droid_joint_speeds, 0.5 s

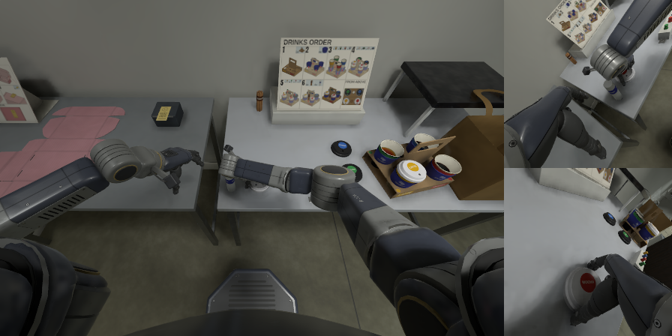R joints -10 54 -85 47 28 -93 129, 514 -30 12, 1 -1 -100, 44 -90 1, 96, tips 15 -11 123, 23 104 125, 6 106 124, -10 40 66, -21 39 60. L joints 76 74 -101 120 58 -53 21, 421 201 203, 0 0 -100, -88 48 0, 96, tips 15 12 123, 23 -105 124, 6 -106 126, -10 -40 66, -22 -39 59. Torso joints 672. Base. Head 0 56. Camera 104 2 721, 56 0 -83, 0 -100 0

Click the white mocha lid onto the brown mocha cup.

[0.00, 0.00, 0.00, 0.00, 0.00, 0.00, 0.00, 0.17, 0.000, 0.003, 0.001, 0.001, -0.003, 0.000, 0.000, -0.003, 0.000, 0.000, 0.000, 0.000, 0.000, 0.000, 0.000, 0.00, 0.00, 0.00, 0.00, 0.00, 0.00, 0.00, 0.00, 0.000, 0.000, 0.000, 0.000, 0.000, 0.000, 0.000, 0.000, 0.000, 0.000, 0.000, 0.000, 0.000, 0.000, 0.000, 0.000, 0.000, 0.000, 0.000, 0.00, 0.00]
